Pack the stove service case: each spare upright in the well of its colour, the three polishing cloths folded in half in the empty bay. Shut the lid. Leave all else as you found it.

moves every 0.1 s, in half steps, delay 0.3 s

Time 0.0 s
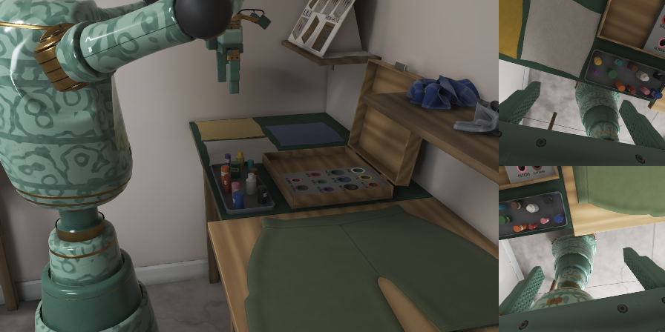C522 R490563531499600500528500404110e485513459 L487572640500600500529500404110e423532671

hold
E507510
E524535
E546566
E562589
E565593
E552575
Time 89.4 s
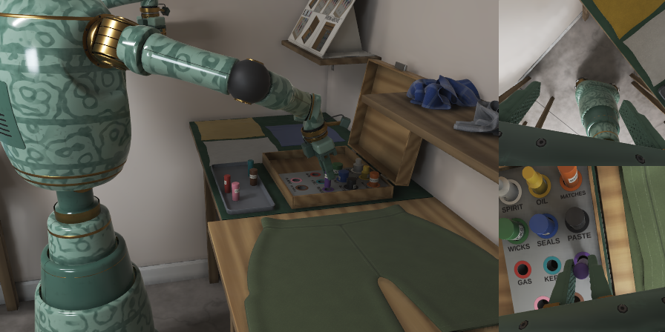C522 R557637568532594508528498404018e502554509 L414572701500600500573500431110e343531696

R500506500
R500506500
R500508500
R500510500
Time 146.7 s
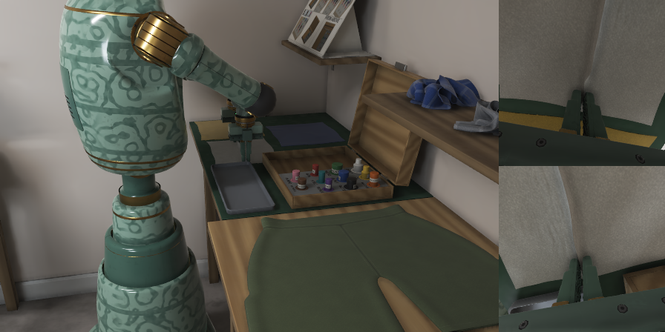C522 R496655643500600499598501519005e508581574 L489653693501600500402501482006e421581716

L497506501502500501500
hold
R501506498
L497504501
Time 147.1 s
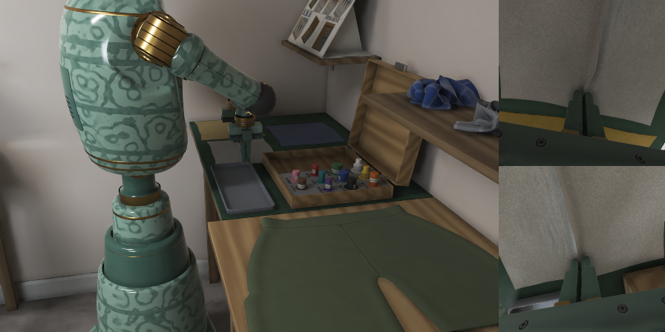C522 R496655643501600499598500519002e508581574 L489653693501600499402501482002e421581716

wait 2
R500492500500502500500 L498494499
R502478501 L498480499499502502500
R502466501 L500466500
R498456499 L498456499
R498448499 L498450499
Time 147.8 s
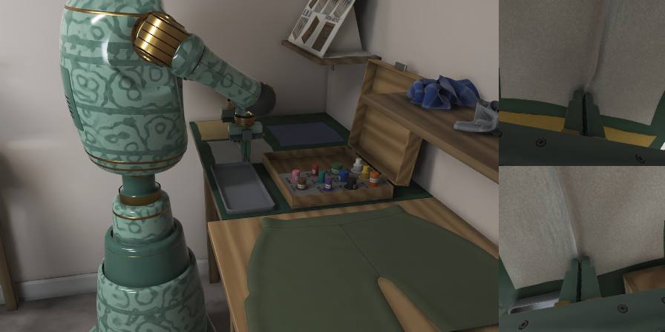C522 R496654643501600499598500518002e508581574 L488653693500600500402500482002e421581716

R498444499499500502500 L500442500
R500438500 L500436500
R500432500 L500430500
R500428500 L501430498
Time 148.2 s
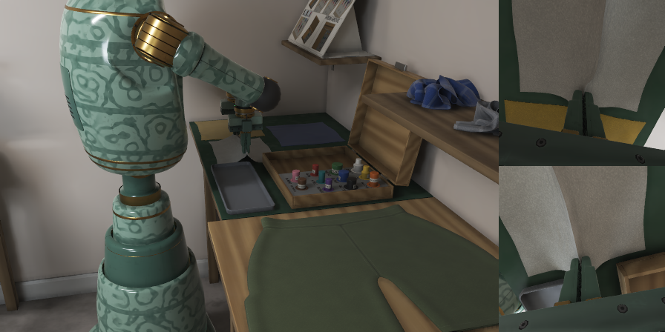C522 R496645644501600499598499518002e512577574 L488645693500600499401500483002e421577719

R501428498 L501430498
R506434497498496499500 L502434496500498500500
R514446496498492499500 L501444494500492500500
R529464493498486499500 L504464488497484501500
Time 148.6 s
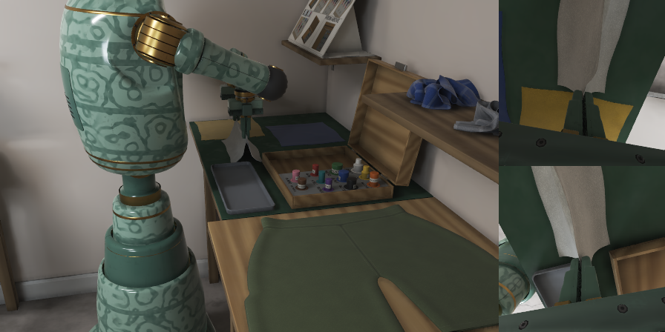C522 R497631644500600499598500518002e516569574 L488630693500600499402500483002e421570722

R544478489496478498500 L506480480497478501500
R554490488496474495500 L510490473495474502500
R555496490497472494500 L509494471495472502500
R557498491497470494500 L509498471496470500500
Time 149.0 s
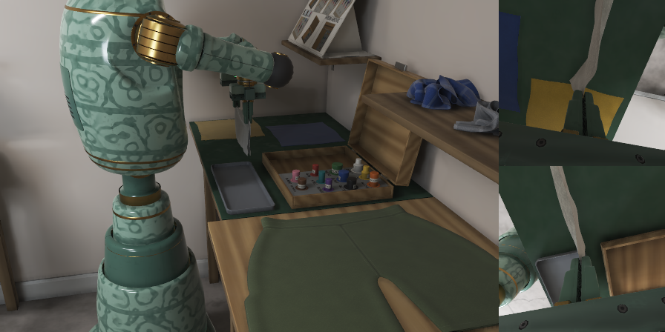C522 R501619643501600498597500526002e520560573 L489618691500600498403499475002e424564724

R555498490497470496500 L510498469496470500500
R554498492498470495500 L510498469496470500500
R556498493498470495500 L511498467496470500500
R555498495497470494500 L511498465496470498500
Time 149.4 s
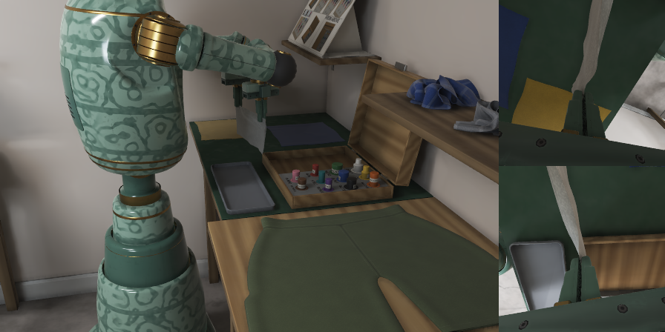C522 R512618641504600496590498543002e521560571 L491617686500600496409498458002e427564723

R552498496497470494500 L512496464495470497500
R551496497499470493500 L513496462494470499500
R550496499499472493500 L515498463496470500500
R550498499499472493500 L518498462496470498500
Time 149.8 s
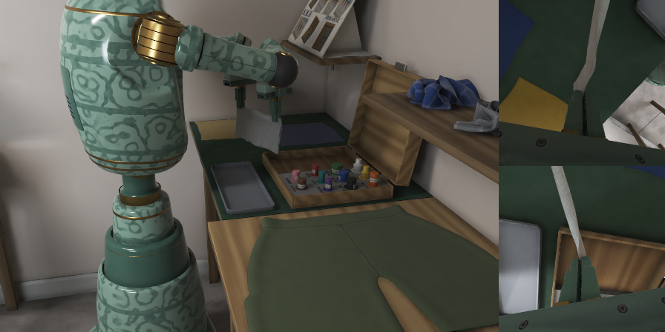C522 R524618639508600495579497562002e522560569 L493617679501600493421496439002e431564722

R549498501501470494500 L518498462495470497500
R551498502501470494500 L520498463495470497500
R550498504502470492500 L523500460496470495500e525514482
R549500506502472492500 L525500461497470496500e527514478
